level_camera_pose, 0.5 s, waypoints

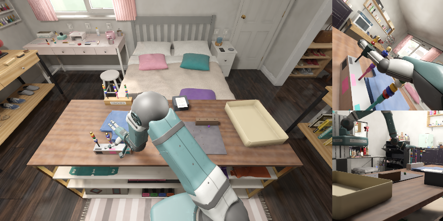R -280 737 502, -31 89 33, -62 -45 64, 96, tips 115 32 59, 27 142 98, 4 153 102. Base. Head -8 47. Camera 1681, 0 71 70, 100 0 0
R430684376469589533438455564096t500500500i500500500m500500500 B500500500 E500500

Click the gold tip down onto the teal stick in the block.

R429684376468588534438453563095t500501499
